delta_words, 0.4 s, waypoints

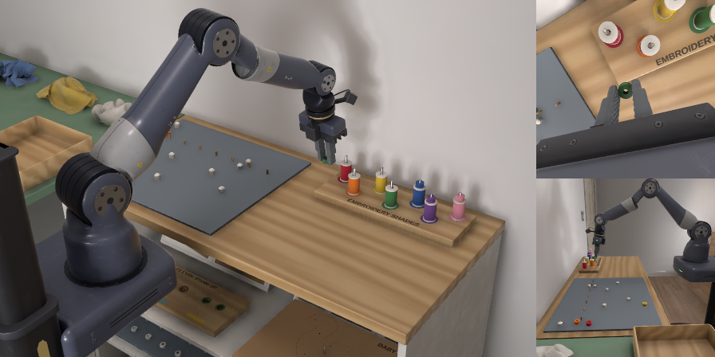R 120 888 1608, 12 98 12, 70 0 -71, 20. Base. Camera 1009, -1 51 86, 100 3 0

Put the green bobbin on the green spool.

R right 115 up 8 near 51 cw 12 close 5 B500500500
